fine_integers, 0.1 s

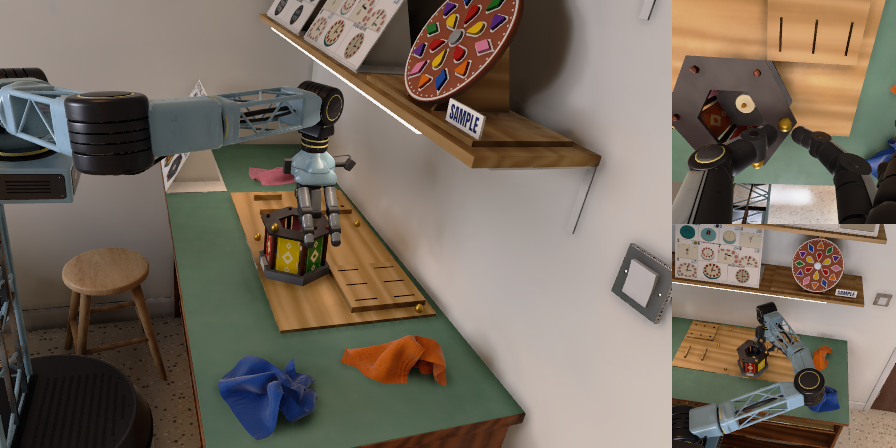R 675 -189 180, 0 0 -100, 3 -100 0, 15, tips 0 -19 176, 30 122 159, 0 19 178, -30 122 158. Base. Camera 356 -1284 748, 30 84 -45, 95 -28 12
67506,-18933,17959,31383,549,25,1516,0,-1937,17611,3034,12215,15878,0,1909,17811,-3034,12230,15832,0,0,0

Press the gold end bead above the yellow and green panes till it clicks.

67426,-18898,17843,31391,551,16,564,0,-1337,17611,3034,12440,15665,0,1409,17811,-3034,12442,15643,2,0,-2
